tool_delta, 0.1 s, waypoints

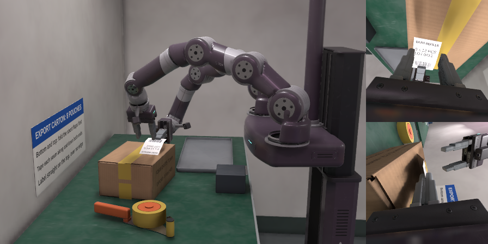R -99 489 1765, -26 10 -96, -2 -99 -10, 0. L -136 440 1644, 12 91 40, -96 1 27, 49. Base. Camera 658, 0 23 97, 100 0 0

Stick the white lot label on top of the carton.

R503487502500500500499 L483498541499500500480 B501499500
